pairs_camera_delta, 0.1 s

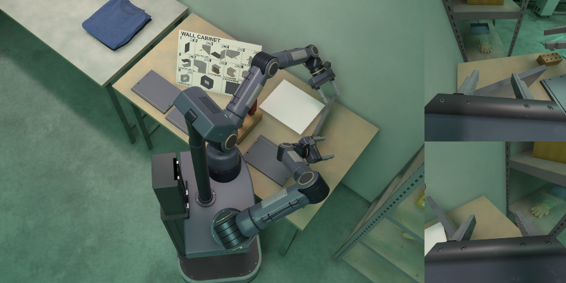R 501 27 1895, 89 -9 45, 30 86 -41, 80. L 549 -206 1995, 49 86 10, -84 50 -22, 64. Base. Camera 1924, -4 -45 -89

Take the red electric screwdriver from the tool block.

R: position x=+20 y=+42 z=-12 rotation rx=-5.8 ry=-12.2 rz=-5.3 | L: position x=-6 y=+14 z=-1 rotation rx=+12.7 ry=+4.1 rz=+9.7 grip=-14 | base forward=+0 left=+0 turn_left=+0.0
